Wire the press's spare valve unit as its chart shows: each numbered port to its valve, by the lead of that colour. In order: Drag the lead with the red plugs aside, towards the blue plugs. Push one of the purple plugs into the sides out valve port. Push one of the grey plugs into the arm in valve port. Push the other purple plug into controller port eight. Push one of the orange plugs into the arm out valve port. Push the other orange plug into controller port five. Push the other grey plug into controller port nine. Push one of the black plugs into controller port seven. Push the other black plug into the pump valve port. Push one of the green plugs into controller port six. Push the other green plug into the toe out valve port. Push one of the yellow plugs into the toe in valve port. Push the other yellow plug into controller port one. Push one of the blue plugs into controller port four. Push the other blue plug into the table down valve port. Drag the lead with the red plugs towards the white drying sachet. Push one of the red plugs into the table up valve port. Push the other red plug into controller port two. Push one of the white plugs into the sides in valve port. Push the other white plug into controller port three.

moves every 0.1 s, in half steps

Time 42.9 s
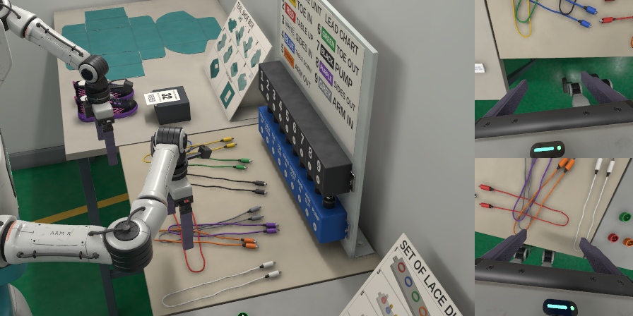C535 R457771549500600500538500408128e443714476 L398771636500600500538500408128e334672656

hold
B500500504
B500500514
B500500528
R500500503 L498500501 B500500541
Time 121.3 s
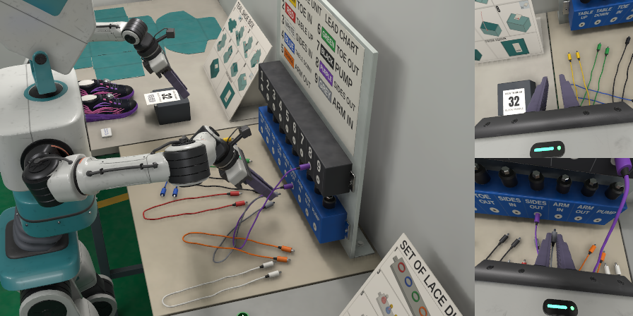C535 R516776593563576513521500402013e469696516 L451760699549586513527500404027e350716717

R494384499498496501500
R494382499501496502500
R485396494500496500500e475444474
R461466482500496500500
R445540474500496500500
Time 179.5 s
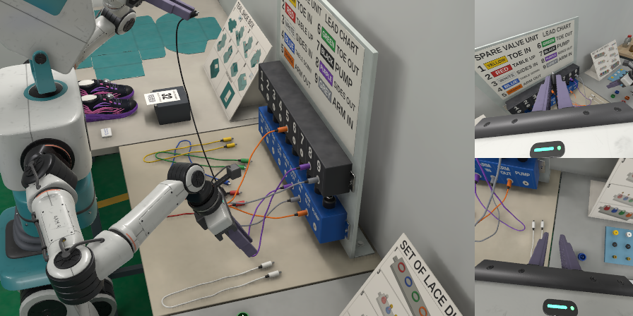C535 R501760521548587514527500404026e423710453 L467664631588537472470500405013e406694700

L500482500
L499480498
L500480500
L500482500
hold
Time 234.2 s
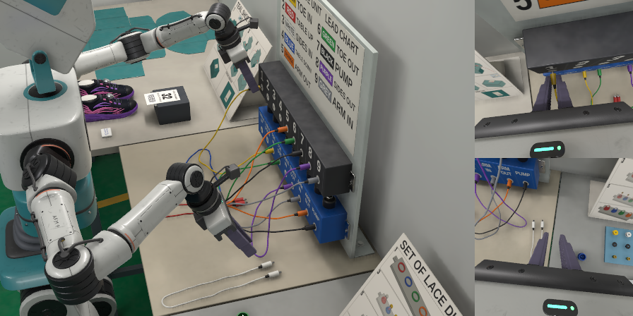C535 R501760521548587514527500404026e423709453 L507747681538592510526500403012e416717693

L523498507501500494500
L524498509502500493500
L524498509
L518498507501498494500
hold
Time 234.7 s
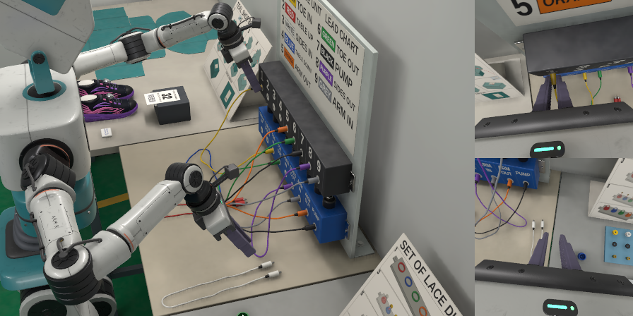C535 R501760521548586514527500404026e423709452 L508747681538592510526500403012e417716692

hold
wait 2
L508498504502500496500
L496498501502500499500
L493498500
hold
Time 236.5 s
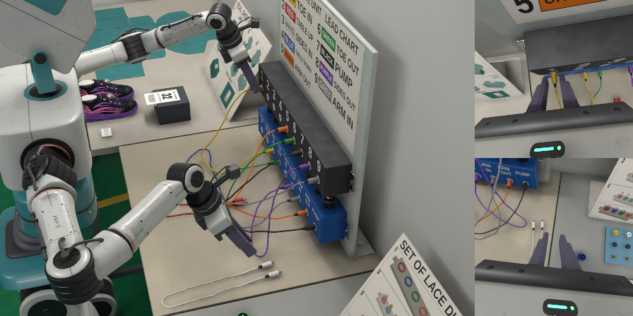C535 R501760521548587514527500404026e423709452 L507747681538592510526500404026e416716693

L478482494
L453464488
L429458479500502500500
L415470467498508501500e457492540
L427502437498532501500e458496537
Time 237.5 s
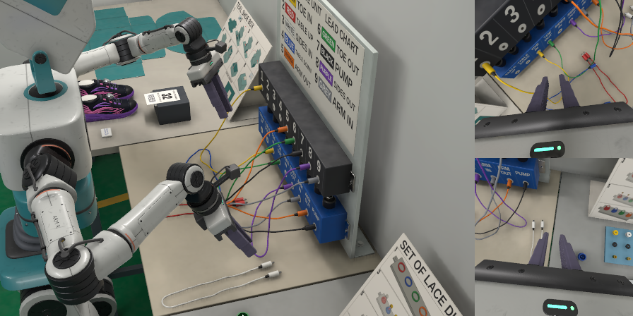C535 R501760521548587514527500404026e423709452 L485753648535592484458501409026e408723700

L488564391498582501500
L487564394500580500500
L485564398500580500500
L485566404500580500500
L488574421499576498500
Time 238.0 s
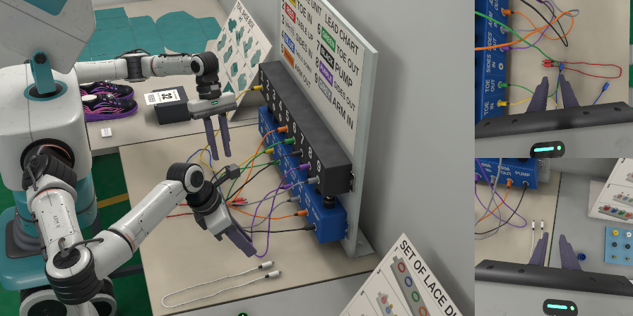C535 R501760521548587514527500404026e423709453 L482771619513593465406500465026e417732688

L489582446500566500500
L493576475502540499500
L498560494500514497500
L500532500
hold
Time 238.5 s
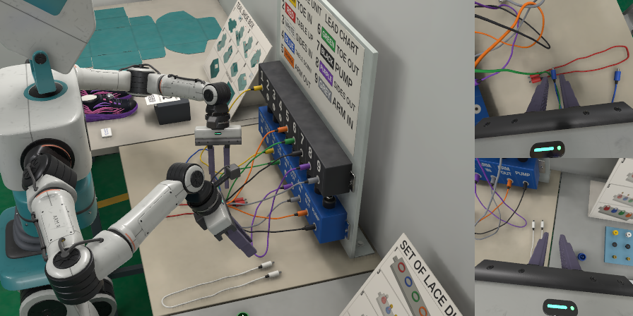C535 R501760521548587514527500404026e423709453 L481788612501593462400500497026e420739681

L500500500500500500500
hold
hold
L500520493500500500494
L498538484500502500500
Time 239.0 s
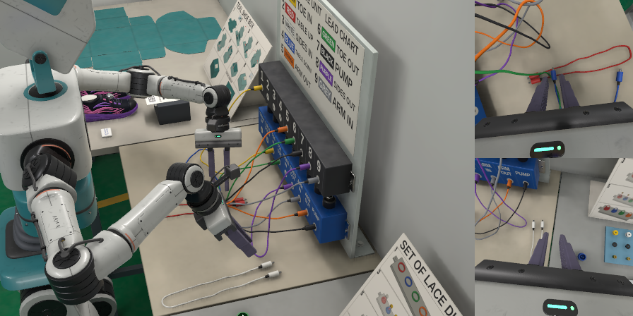C535 R501760521548587514527500404026e423709453 L480791611501593462400500497025e420740680

L498542484
L500536487
L500522490
L499510496500500500480
hold
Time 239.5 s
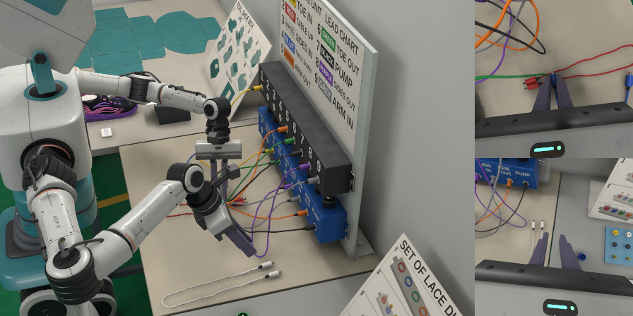C535 R501760521548587514527500404026e423709453 L480798608501593462400500498013e420743678

L500502500
hold
hold
hold
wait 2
L500472503
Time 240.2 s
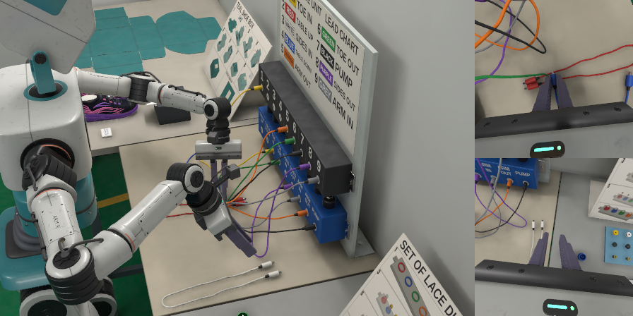C535 R501760521548587514527500404026e423709453 L480797608501592462400500498013e420743678

L499442506500496500500
L501422512500480500500
L503416518500464500500
L508418527500448500500
L509426531498436501500
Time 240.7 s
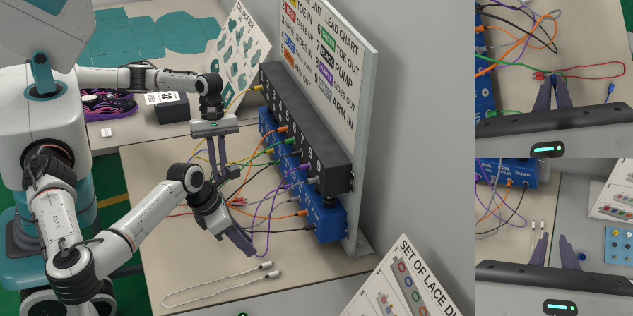C535 R501760521548587514527500404026e423709452 L481778612511593464404501472013e419736684

L509430536498432501500
L509432536501432502500
L507444530501442502500
L506458521498456501500
L503478510498476501500
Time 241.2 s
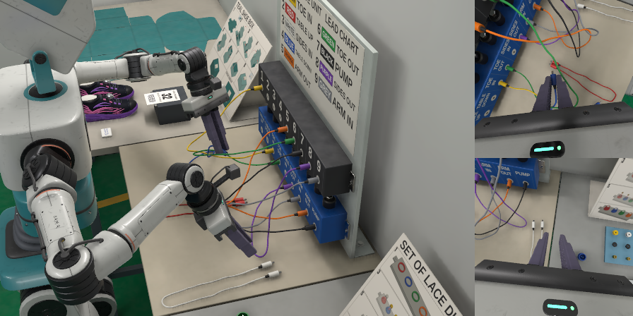C535 R501760521548587514527500404026e423709452 L483761621529592475434500425013e417730688

L501492504
hold
hold
hold
L513480508500482500500
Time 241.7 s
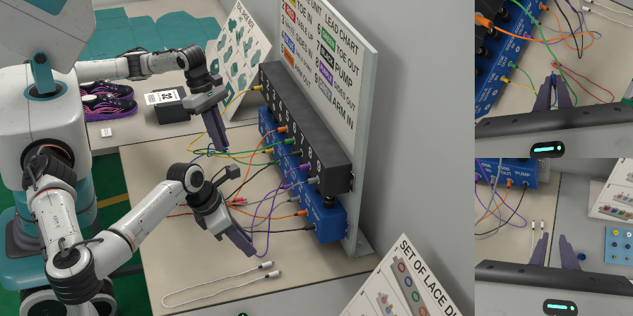C535 R501760521548587514527500404026e423709453 L483760622530593476438500421013e418729688

L529458515500460500500
L543450523501440502500
L555454529502426499500
L559456535502420499500
L559458535500422500500
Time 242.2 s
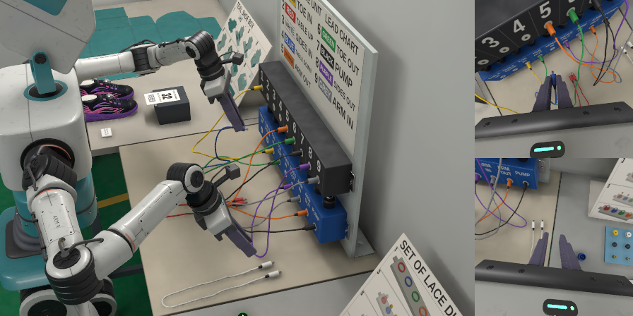C535 R501760521548587514527500404026e423709453 L497747630537593499498500400013e425720680

L565472533500436500500
L572490528502454499500e522466456
L565504523500476497500
L553510517
L530510510
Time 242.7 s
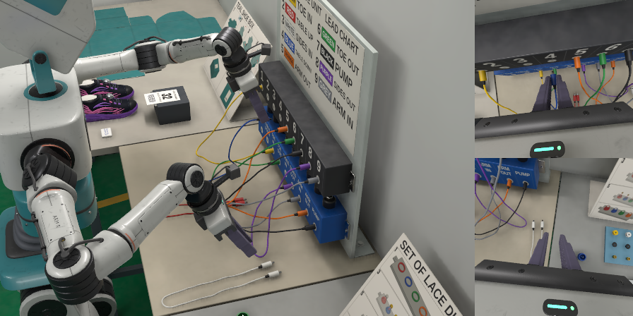C535 R501760521548587514527500404026e423709453 L513746636536593509527499404013e432712669

hold
hold
L500500500
L503500500502500499500
L506500501502500493500
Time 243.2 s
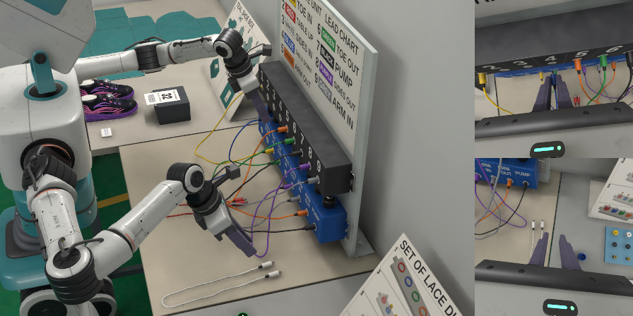C535 R501760521548587514527500404026e423709452 L514746636538592510526500404013e432712669

L510498500503500488500
L511498502504500485500
L508498501502500486500
L506500501501500492500
L504500502
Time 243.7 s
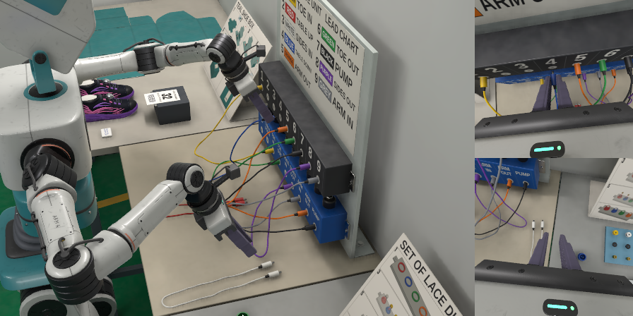C535 R501760521548587514527500404026e423709452 L516746637547587512527499404013e430715672

L508500501
L517498502
L521498504500500497500
L522500506502500496500
L523500507502500493500
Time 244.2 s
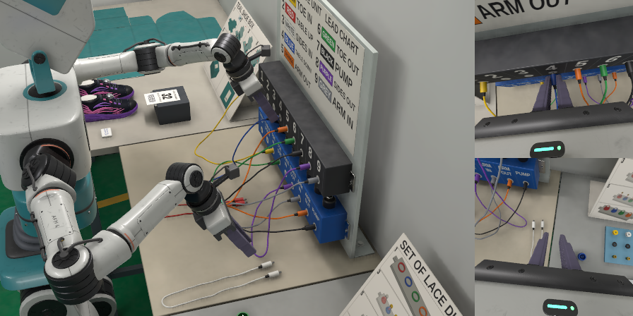C535 R501760521548586514527500404026e423709452 L519746637547587513526500404013e431714670

L526498508
L526498508
hold
hold
L519498505
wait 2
L507498502499500496500
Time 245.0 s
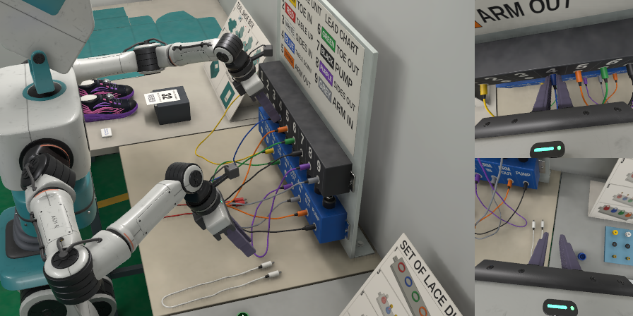C535 R501760521548586514527500404026e423709452 L521746638547587513526500404013e432714669

L497498500499500498500
L494498499
hold
hold
hold
L494498499501500502513
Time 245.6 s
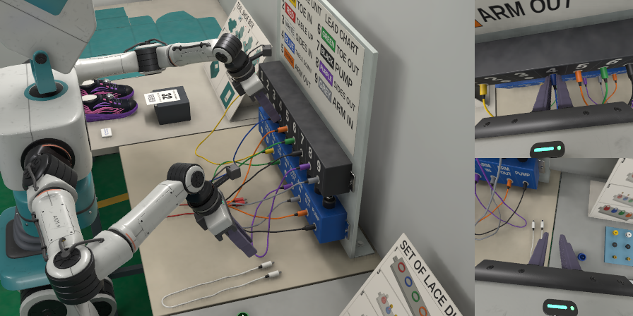C535 R501760521548587514527500404026e423709452 L521746638548587512526499404013e431714670

hold
hold
hold
hold
hold
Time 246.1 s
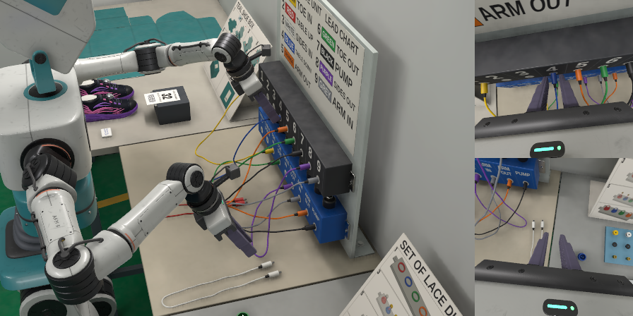C535 R501760521548587514527500404026e423709452 L520745638547587513526500404026e431714670

L478482494
L452464486
L424460480498502501500e487490530
L406468476498510501500e478486547
L407494473500536497500e462500569
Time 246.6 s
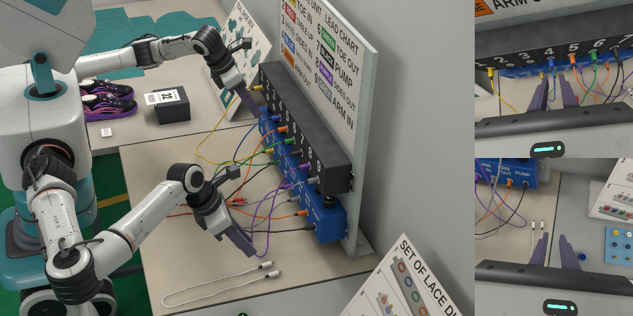C535 R501760521548587514527500404026e423709452 L505738633548587511523499403026e428712677

L413524471500562497500e451528578
L424544472500578497500e442544576
L434548472499584498500
L438548472498584497500
L437548473498584497500
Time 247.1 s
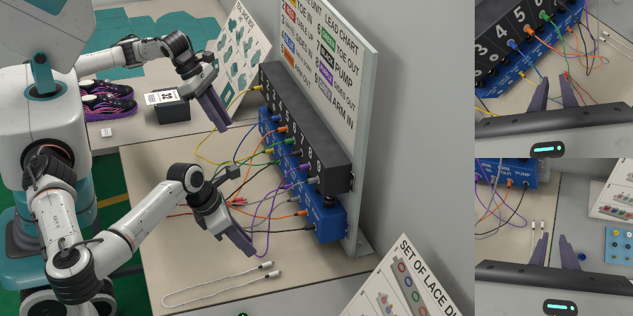C535 R501760521548587514527500404026e423709452 L485747625548584476454500411026e412723696

L435548477498582497500
L435546477496582498500
L432546476494584499500
L431546479493582498500
L431546482495582496500
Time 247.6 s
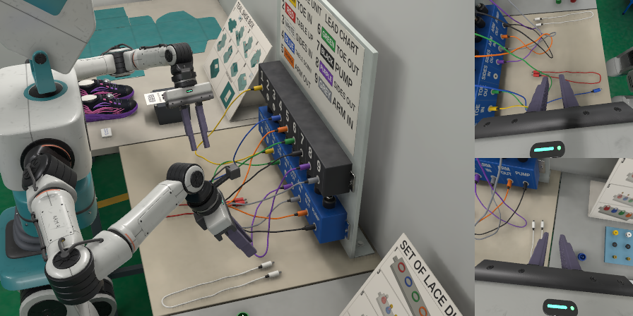C535 R501760521548587514527500404026e423709452 L466760619517582445405500470026e402734701

L429546483496584498500
L428546484496584501500
L429548489496582501500
L428546492496582501500
L430546493497582502500
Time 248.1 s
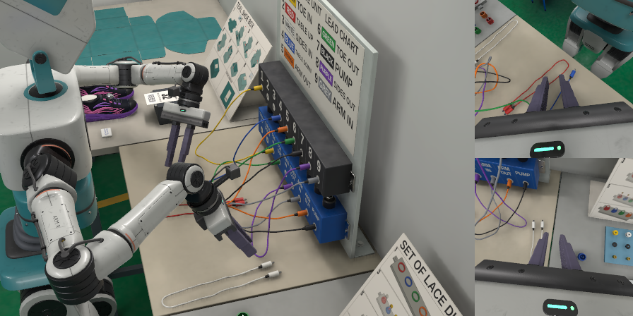C535 R501760521548587514527500404026e423709453 L448772615476579443408501540026e407741694

L432550494498580504500e541496461
L439554496498572504500e541476469
L463556501498548501500e524486479
L484554502498522501500e506508488
L496534501500506500500
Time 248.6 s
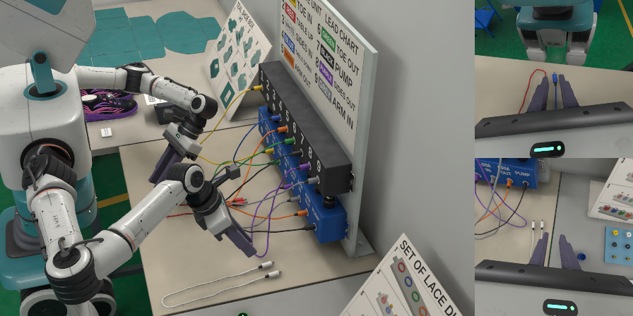C535 R501760521548587514527500404026e423709453 L433788614445576466449500586026e415740686

hold
hold
L500500500
L500504500
L492520496
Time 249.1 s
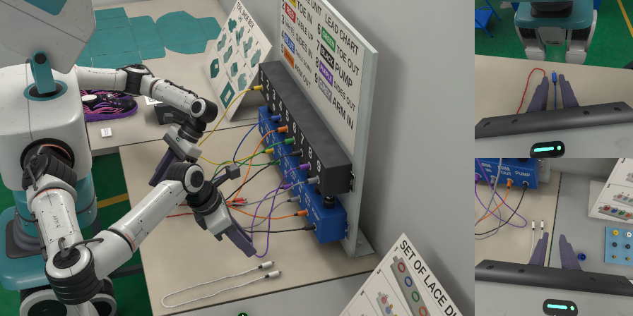C535 R501760521548587514527500404026e423709452 L433790614445577467449500586026e415741686

L484534489500502500500
L483538488
L486534491
L491522494
L496510498499500498474
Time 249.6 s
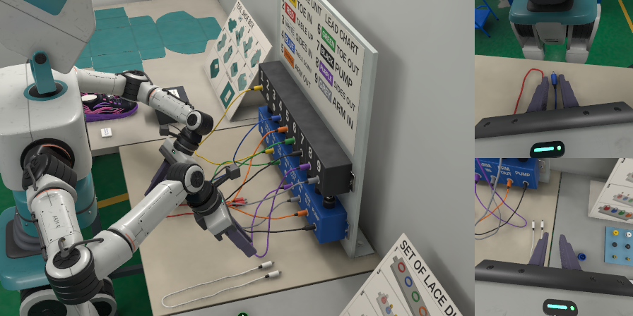C535 R501760521548587514527500404026e423709452 L429798611444576467449500586026e413745685

hold
hold
hold
hold
hold
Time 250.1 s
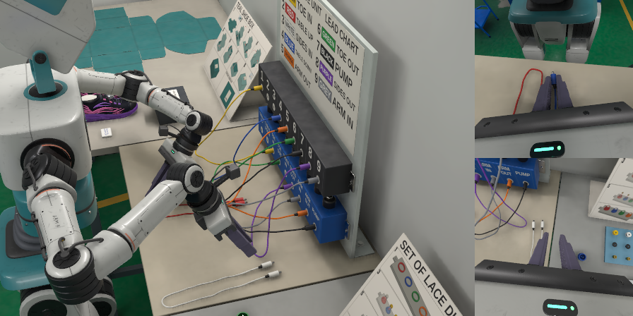C535 R501760521548587514527500404026e423709452 L429798611445577467450501586013e412746686

hold
hold
L502470499500498500500
L503440500500494500500
L517434509500472500500
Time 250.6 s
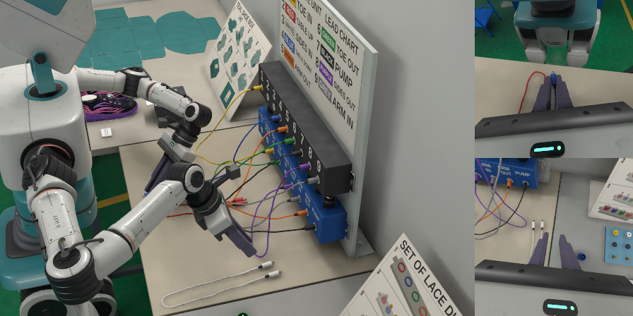C535 R501760521548587514527500404026e423709452 L430790611447577465445501584013e413743687

L533444520500446500500
L545460529498430501500e442478566
L551476531498424501500e431482565
L554482532498420501500e425486557
L557482535498420501500e423486551
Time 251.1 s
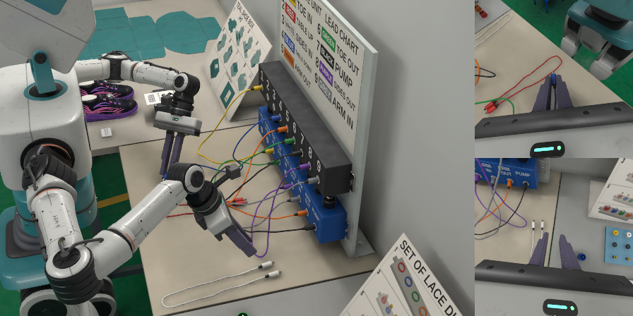C535 R501760521548587514527500404026e423709452 L442782619477577440407500536013e397738703

L556482538498420501500e428480544
L556484540500420500500
L555482543500420500500
L557482545500420500500
L555482546500420500500
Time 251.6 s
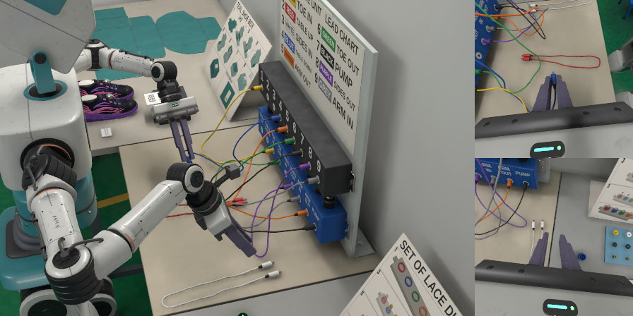C535 R501760521548587514527500404026e423709452 L457777631526577441408500460013e378732713

L555482549500420500500
L553482550498418501500
L550484552498418501500
L550484555500418500500
L550482555500418500500
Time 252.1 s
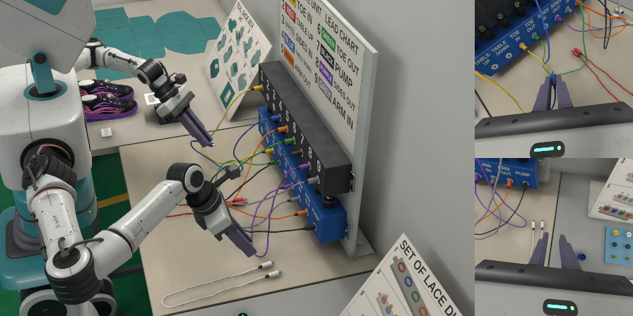C535 R501760521548587514527500404026e423709453 L473771647561577480469500405013e378731713

L551482557500420500500
L554484557500424500500
L562490551500438500500
L573496543500458500500e566500465
L574500532503478500500
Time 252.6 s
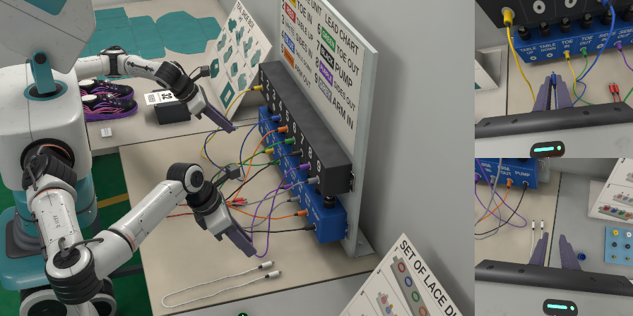C535 R501760521548587514527500404026e423709453 L490768660563577515524499403013e397735704

L571502524502492499500
L567506519500498500500
L563508517
L548522511
L533536507
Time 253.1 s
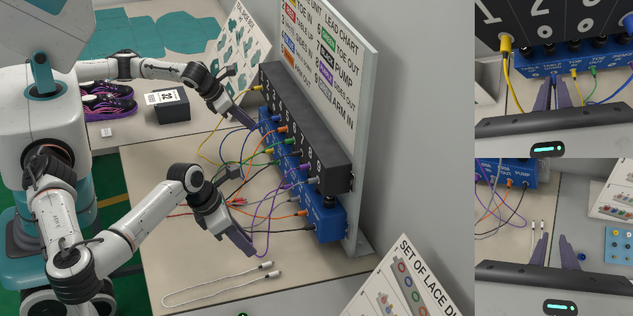C535 R501760521548587514527500404026e423709453 L506772665562577517527500404013e405735698

L516546505
L504550499
L502548499
L500544500
L500526500
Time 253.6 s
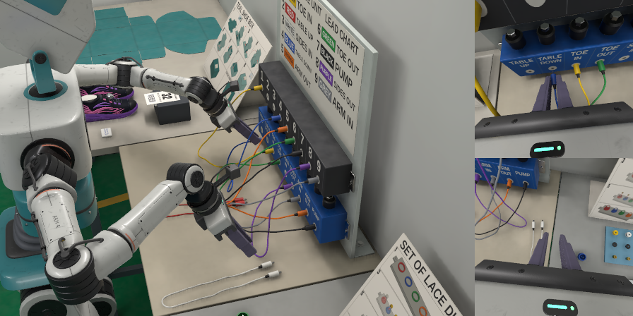C535 R501760521548587514527500404026e423709452 L508784665562577517526500404013e404740697

L500508500
hold
hold
hold
hold
L504500502500500497500
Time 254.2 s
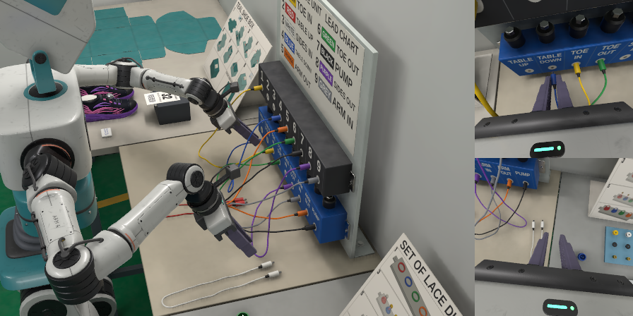C535 R501760521548587514527500404026e423709452 L508784665562576517526500404013e404741696

L510498503
L515498504500500497500
L519498505e509492496
L520500507500500497500
L522500506502500496500
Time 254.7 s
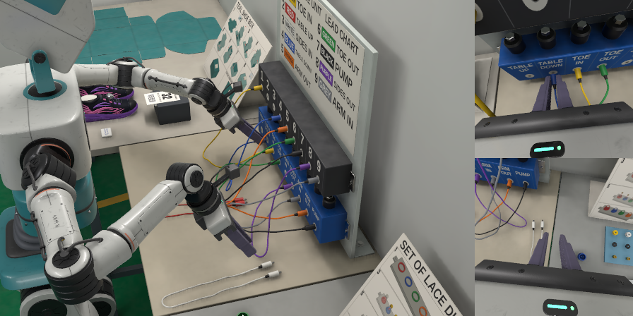C535 R501760521548586514527500404026e423709452 L511784666564575517526499403013e405740696

L526500508502500493500
L529498508
L526498508
hold
L523498507
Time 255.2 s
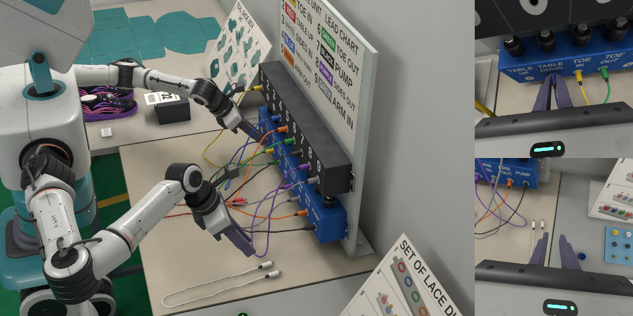C535 R500760521548586514527500404026e423709452 L513784667564575517526500403013e406740695

hold
hold
L508498504500500497500
L497498500500500500500
L494500499
hold
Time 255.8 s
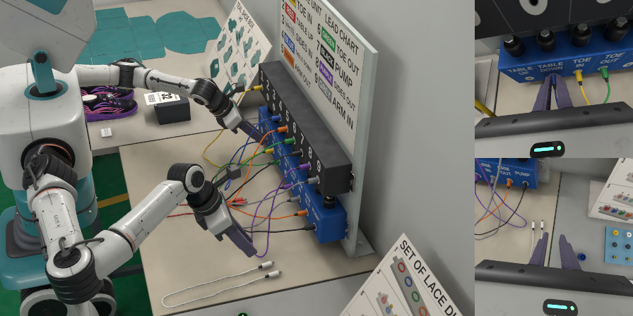C535 R501760521548587514527500404026e423709452 L513784667564575517526500403013e406740695

hold
hold
L496498498498500501513
hold
hold
hold
